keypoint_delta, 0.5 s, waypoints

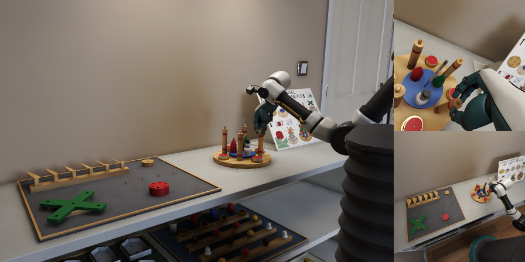R 260 256 1252, 0 100 -4, -20 3 98, 17, tips 15 30 124, 24 63 125, 6 62 125, -9 40 59, -22 39 53. Base. Camera 1205, 0 20 98, 100 0 0

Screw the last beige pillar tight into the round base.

R499501500535500526469499475t500500500i500500500m500501500r500500501l501500501 B500500500
